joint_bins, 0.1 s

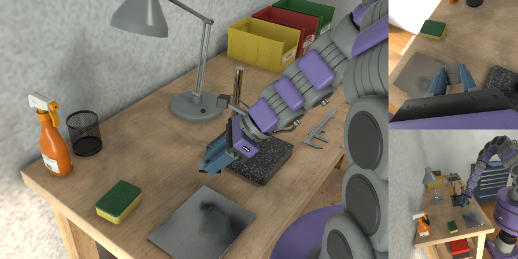R joints 47 14 24 33 21 3 47, 411 -199 95, 55 33 -77, 53 -85 1, 34. Torso joints 192. Camera 77 349 665, 46 -66 -60, -82 -58 1

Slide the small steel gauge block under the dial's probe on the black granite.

144 128 128 130 126 126 126 0 128
